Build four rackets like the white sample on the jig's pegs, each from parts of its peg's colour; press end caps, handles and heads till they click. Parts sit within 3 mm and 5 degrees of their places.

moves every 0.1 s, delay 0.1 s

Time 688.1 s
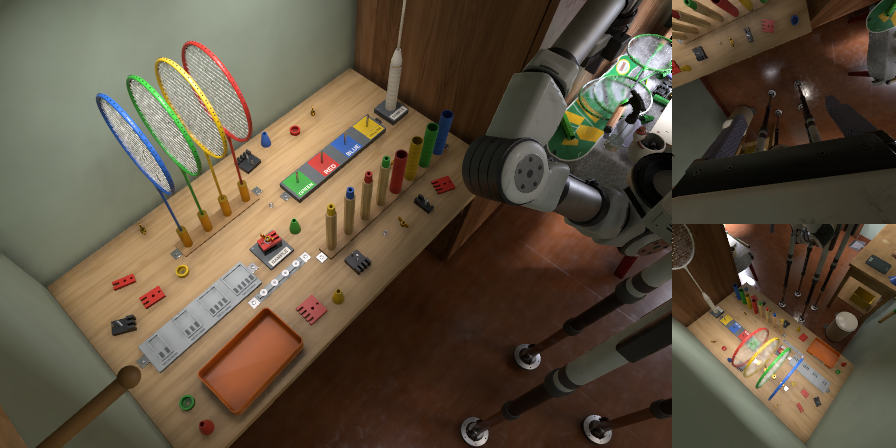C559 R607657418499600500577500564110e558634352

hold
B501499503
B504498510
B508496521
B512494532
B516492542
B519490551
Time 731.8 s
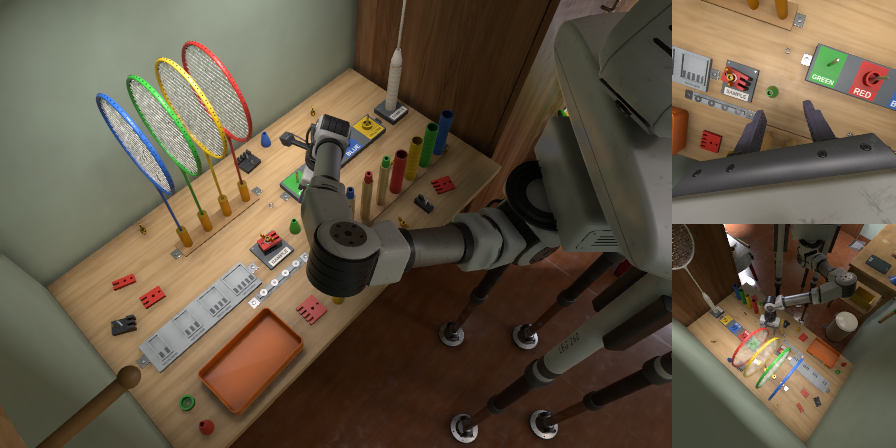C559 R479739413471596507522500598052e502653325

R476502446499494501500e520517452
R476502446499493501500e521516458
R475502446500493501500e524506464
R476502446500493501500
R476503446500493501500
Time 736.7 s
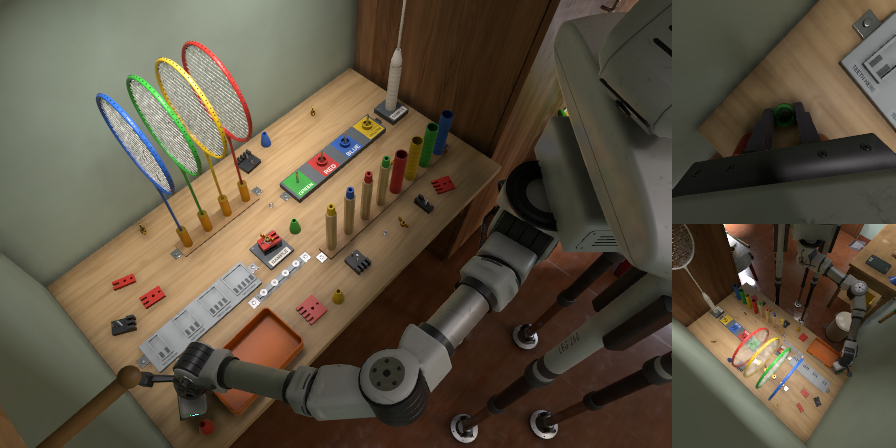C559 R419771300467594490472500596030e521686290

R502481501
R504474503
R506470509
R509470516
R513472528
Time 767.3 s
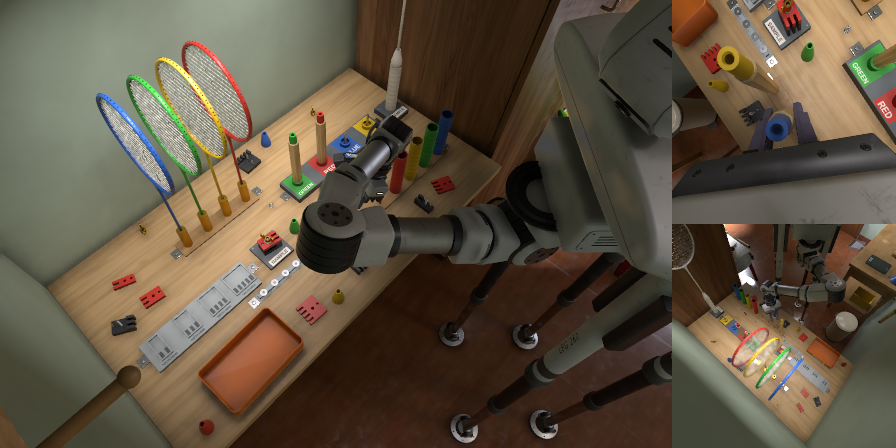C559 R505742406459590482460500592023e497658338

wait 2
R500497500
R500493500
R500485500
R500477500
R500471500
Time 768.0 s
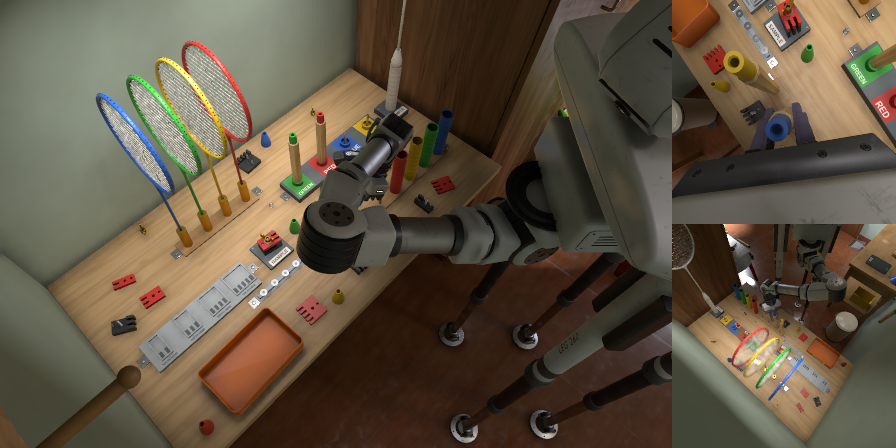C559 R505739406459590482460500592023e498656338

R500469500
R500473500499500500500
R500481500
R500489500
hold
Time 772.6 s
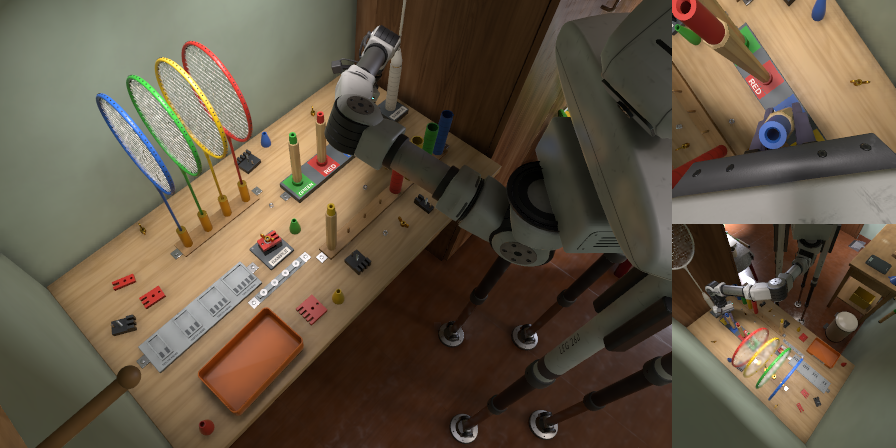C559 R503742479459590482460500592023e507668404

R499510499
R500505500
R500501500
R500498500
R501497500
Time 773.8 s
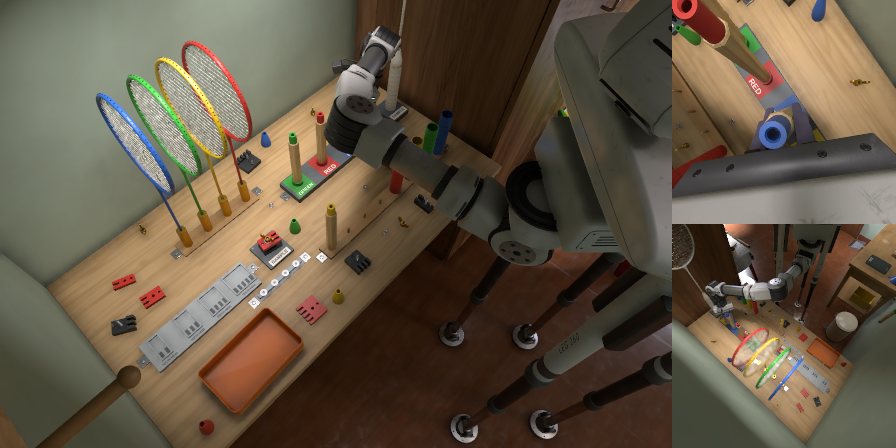C559 R504742479459589482460500592023e507668404

hold
hold
hold
hold
R501497501
R504491502
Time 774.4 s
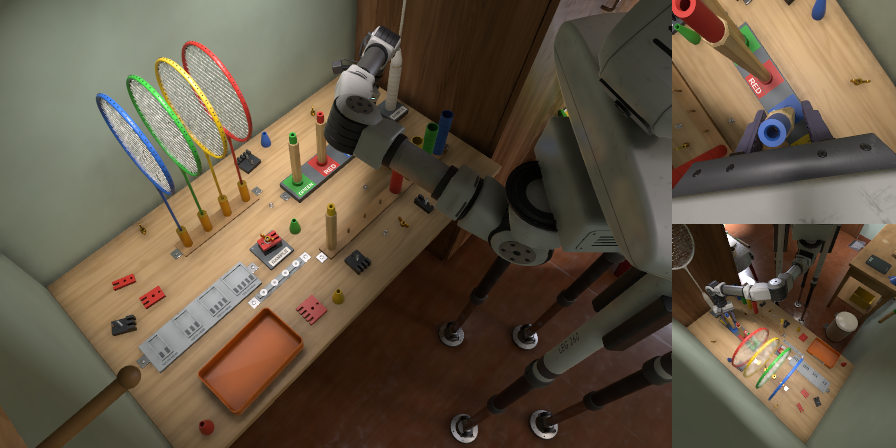C559 R504742479459590482460500592048e507668404

R509482503500501499500
R515474503501502498500
R521469501502503496500
R524469496502503495500
R522475486502503494500
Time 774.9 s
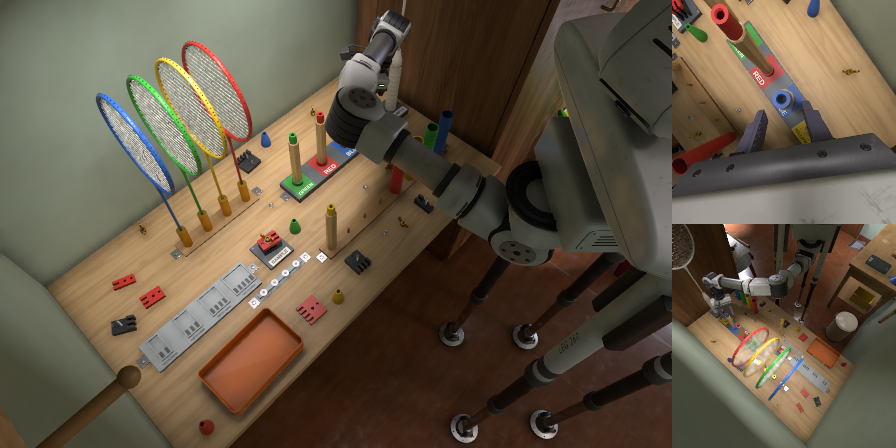C559 R511730479462591485463500593048e508663403

R519481475503503493500
R512488462503502492500
R506493453502500492500e479498451
R500497447502499492500
R496498444502499492500
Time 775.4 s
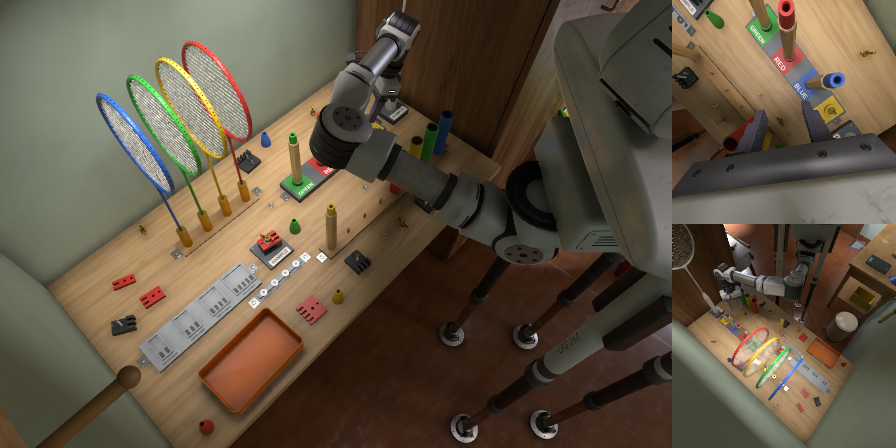C559 R518723463473596491466500594048e501657388

R493499443502498493500
R491500443502498494500
R490502444502498494500
R489502444501497494500
R488504445501497494500
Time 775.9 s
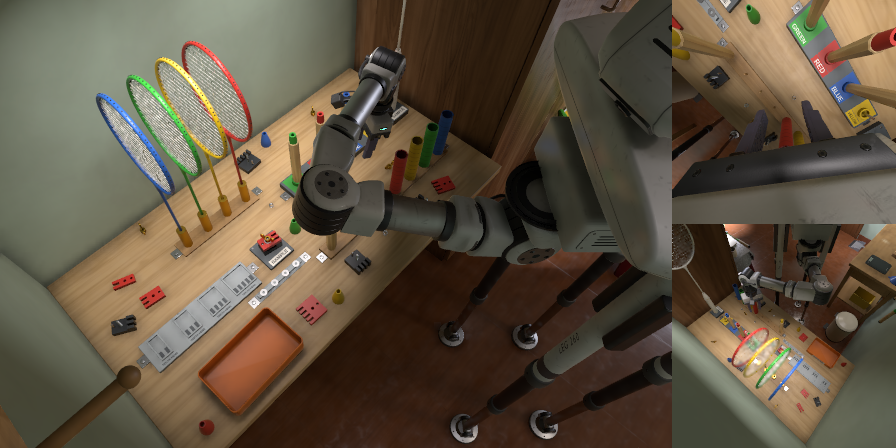C559 R514723434484599495464499593048e495658355

R486505446502498495500
R484508447502498495500e514516434
R482510449502497494500e518519438
R478515454501498494500e519521446
R475519460501499495500
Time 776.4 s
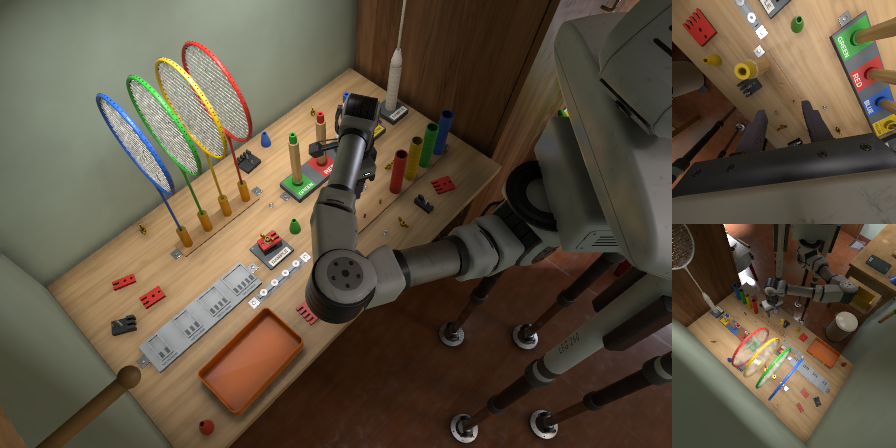C559 R506726407494600498459499591048e501665321

R477523471501500496500
R481524481501500497500
R488524491
R494522496500501500500
R498517500
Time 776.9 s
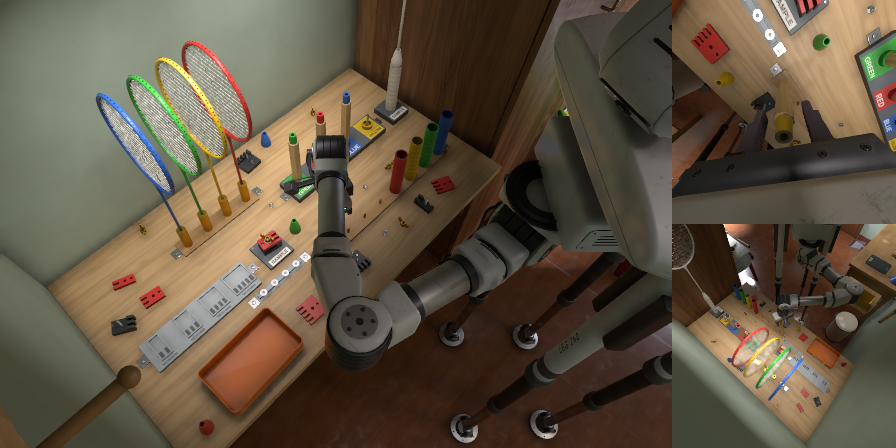C559 R496738395500600499459500591048e507674306

R499511500
R500505500
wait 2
R500500500
R500500500500500500464
hold
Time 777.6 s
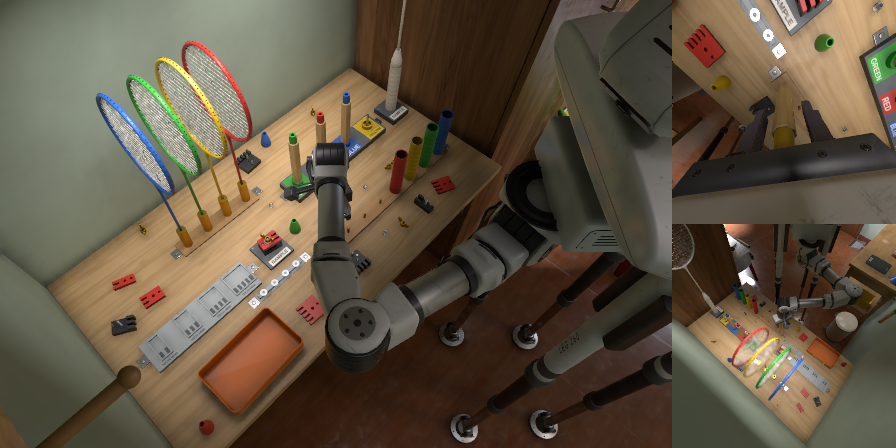C559 R496742395499600499460500592048e507677306

hold
hold
hold
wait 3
R500499500
R500495500
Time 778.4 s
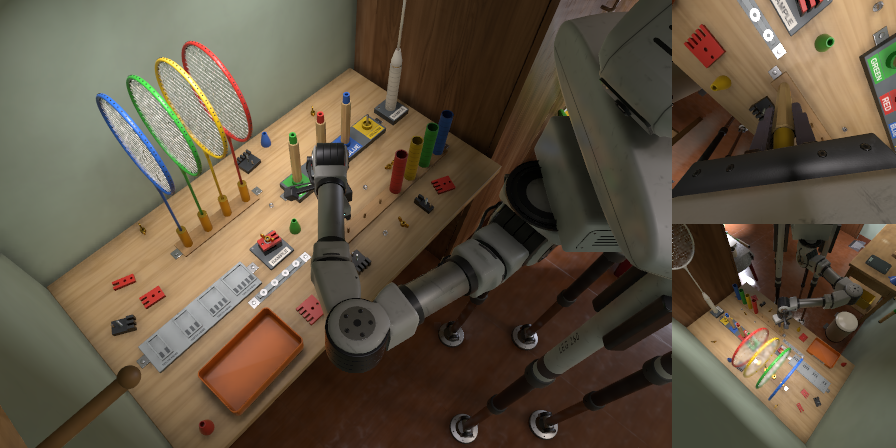C559 R496742395499600499460500592023e507677306

R500490500
R500481500
R500474500
R500470500
R500471500
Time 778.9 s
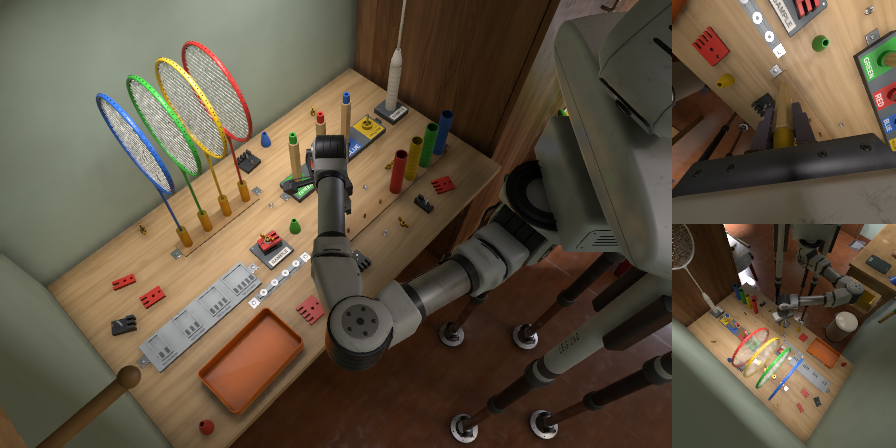C559 R496735395499600499460500592023e507673306

R500477500
R500484500
R500492500
hold
hold
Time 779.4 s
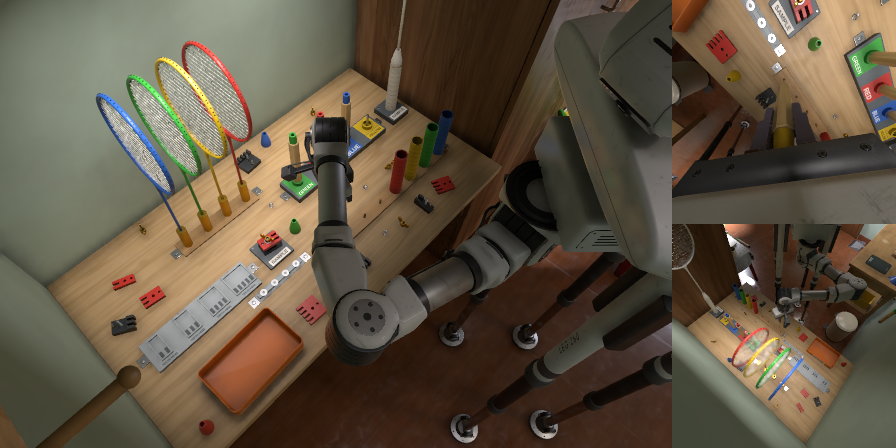C559 R496725395499600499460500592023e508668306

hold
R501500507
R504499515
R508497529
R511496540
R514494549
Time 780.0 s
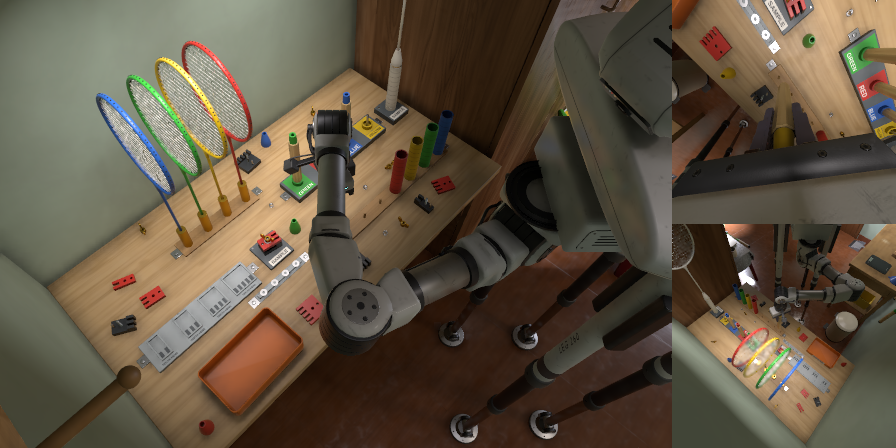C559 R498724401499600499460500592023e505667312

R515493553501500500500
R516491554
R516490554
R515489554
R514489554
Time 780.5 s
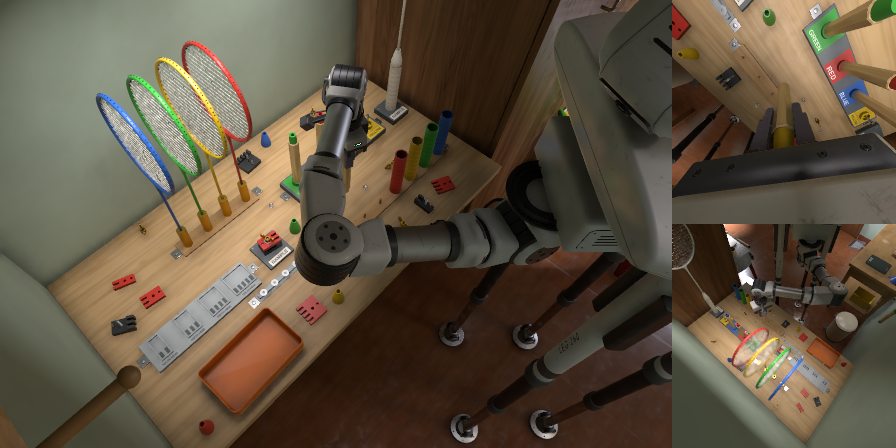C559 R505720428499600500460500592023e496663338

R514488553
R514489553
R513490554
R513491555
R513492555
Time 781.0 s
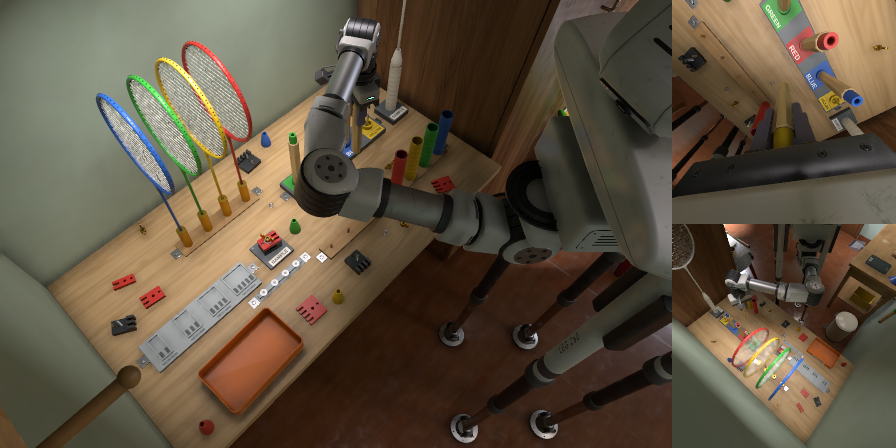C559 R512714455500600500460500592023e495659367

R512495555
R512500554
R511505553
R510512548
R508517540
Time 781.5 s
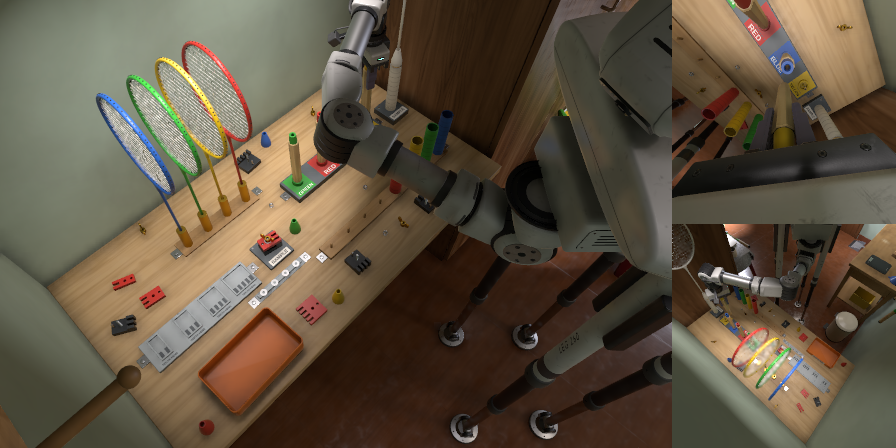C559 R519713483500600500460500592023e503660395

R505521528
R502522517
R501518507
R500512502
R500505500
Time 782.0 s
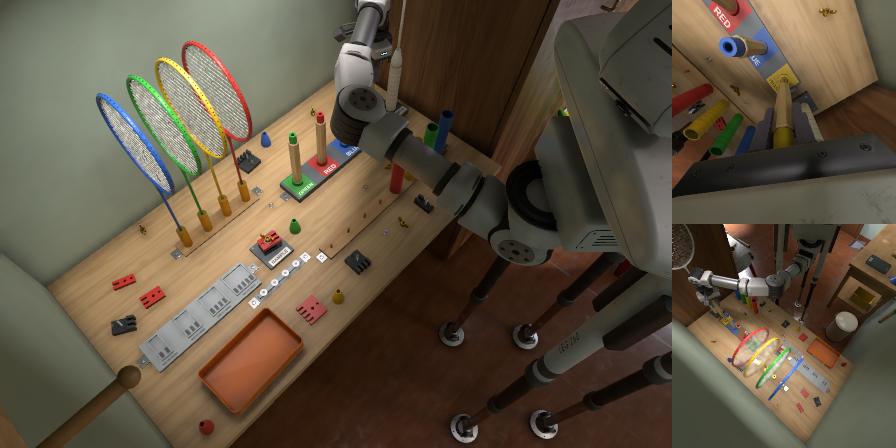C559 R522722496500600500460500592023e509666407

hold
R500500500
hold
R500501500
R500505499
R500511499
R500513499
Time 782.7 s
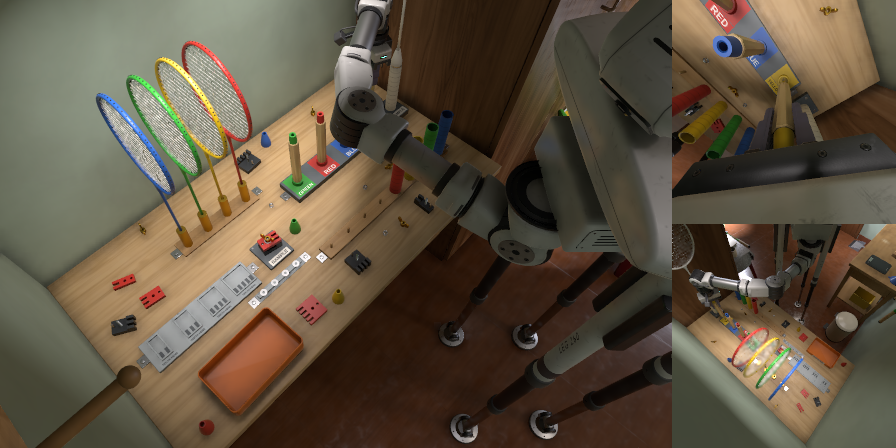C559 R522725496500600500460500592023e509667407

R500514500
R500518500
R500523500
R500524500
R500522500
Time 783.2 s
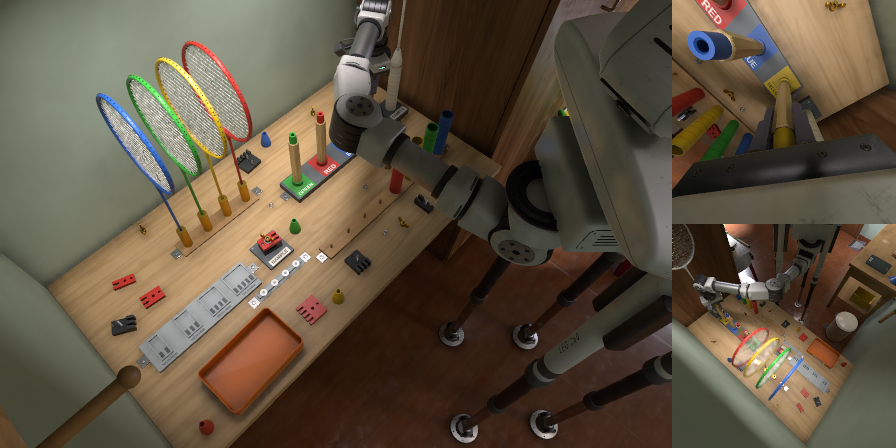C559 R522733496500600500460500592023e508671407

R500518500
R500515500
R500517500
R500522500
R499525499
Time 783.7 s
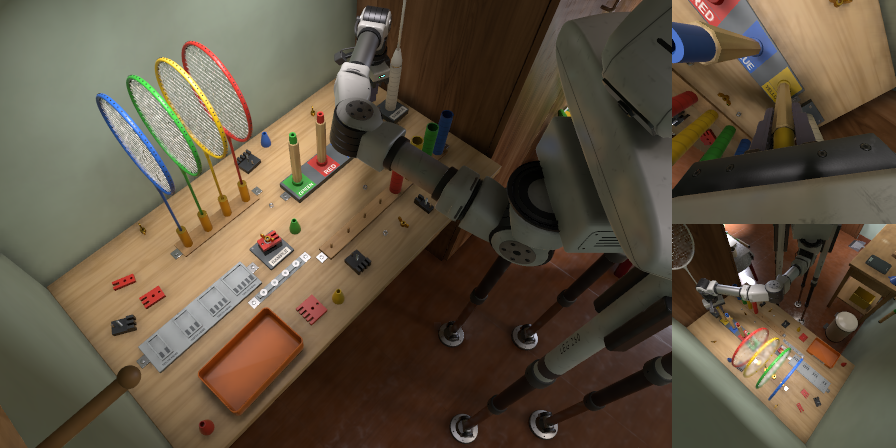C559 R522739497500600501460499592023e508674408

R499525499
R499522499
hold
hold
R499512499
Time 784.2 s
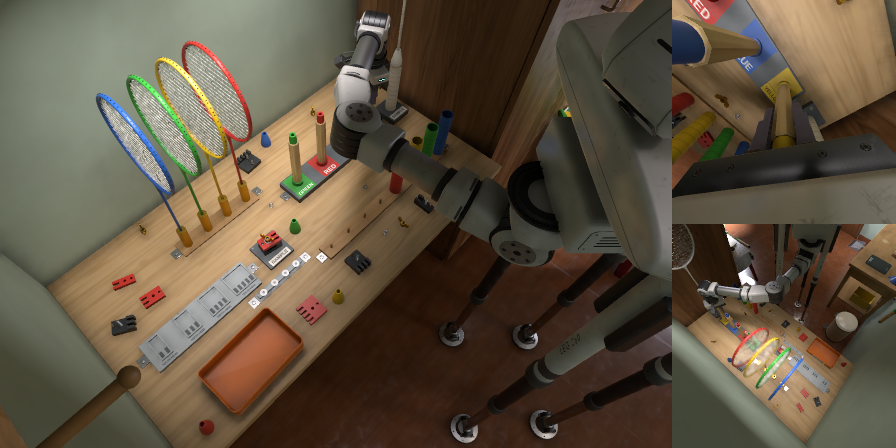C559 R522741497500600501460499592023e508676408

R499506499
R499502499
R500498499
hold
R500497500
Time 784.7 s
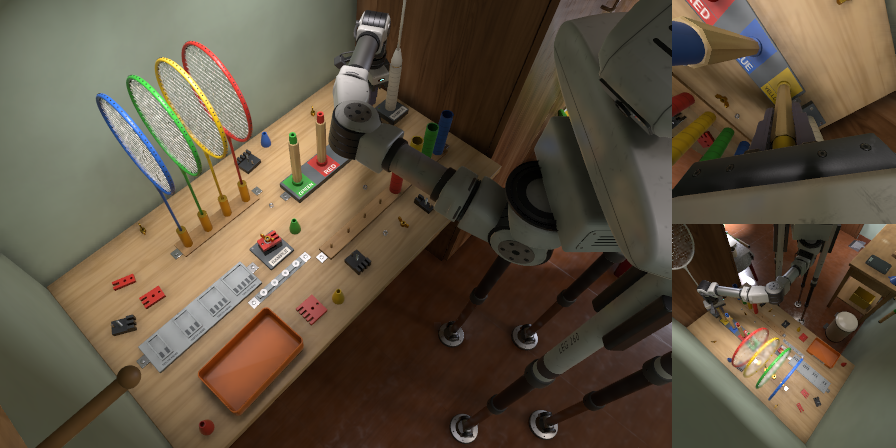C559 R522741496500600501460499592023e508675407

hold
hold
R500499499
R500501499500500500524
hold
hold
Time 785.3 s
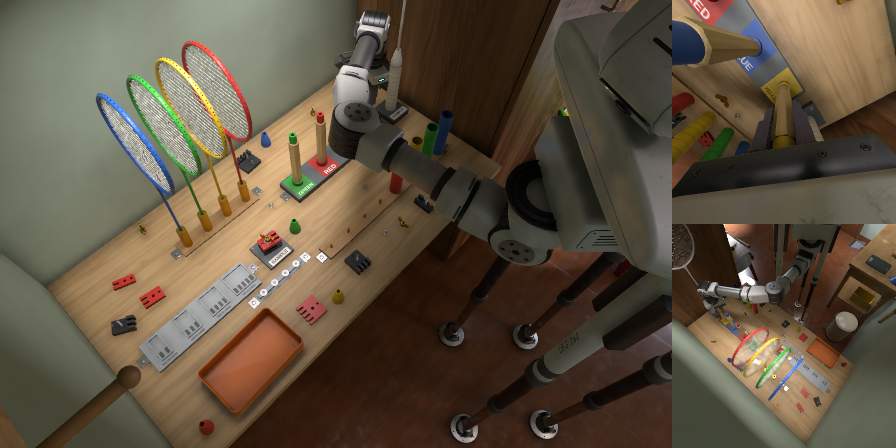C559 R522741496500600501460499592023e508675407

R500502500
hold
hold
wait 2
R500498500500500500506
R500493500
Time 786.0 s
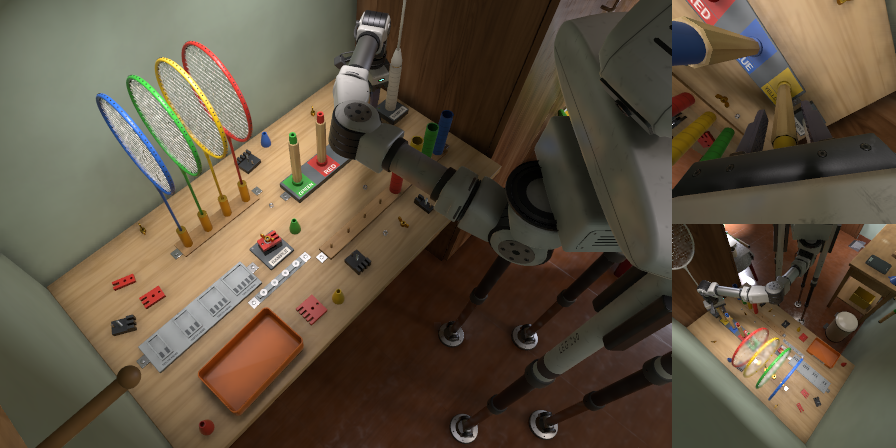C559 R522741496500600500460500592047e508675407

R502484501500501500500
R506477502500502500500
R513474502500503500500
R520475499500504500500
R527477491500505499500
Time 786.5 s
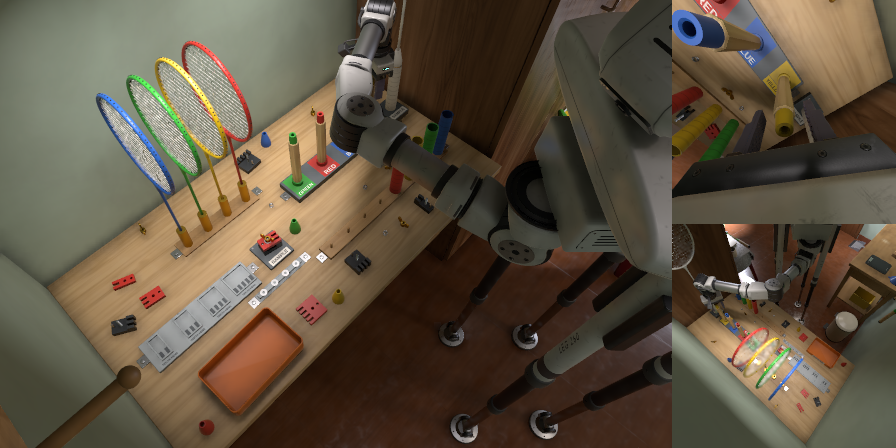C559 R525732497500600501463499593053e509671408

R529480482500504499500
R528486470500503500500
R527491460
R524496453499501500500
R521501450499501499500
